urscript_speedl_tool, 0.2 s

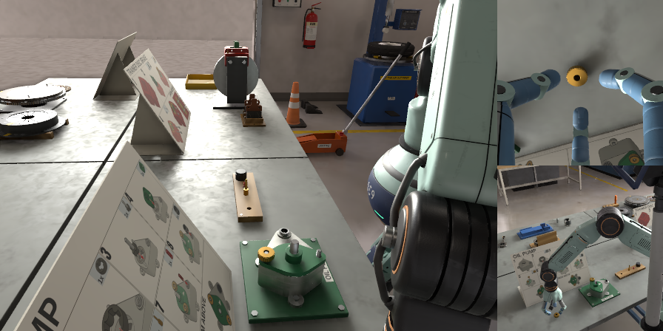R 144 402 180, 0 100 1, -76 0 -65, 46, tips 0 -31 146, 27 15 146, -27 16 146. Base. Camera 456, 1 45 90, 100 -2 0

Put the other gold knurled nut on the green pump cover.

speedl(in_tool([0.013, 0.005, 0.034, 0.01, -0.01, -0.22]), a=5)
rq_move(171)
set_thumb([0.000, 0.000, 0.000])
set_index([0.000, 0.000, 0.000])
set_middle([0.000, 0.000, 0.000])
set_base([0.000, 0.000, 0.00])
